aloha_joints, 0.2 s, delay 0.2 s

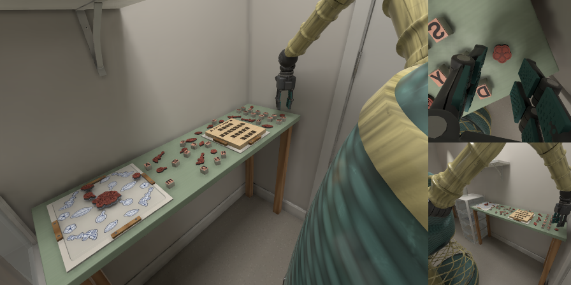R joints 149 40 -25 85 -22 -50 17, 628 -774 68, 0 0 -100, -73 -69 1, 40. Torso joints 503. Base. Camera 158 164 453, 64 -58 -51, -70 -71 -8
[2.600, 0.702, -0.441, 1.492, -0.385, -0.865, 0.303, 0.36, 0.503, 0.000, 0.000, 0.000]

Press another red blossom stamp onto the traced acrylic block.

[2.562, 0.721, -0.434, 1.505, -0.389, -0.814, 0.295, 0.36, 0.503, 0.000, 0.000, 0.000]
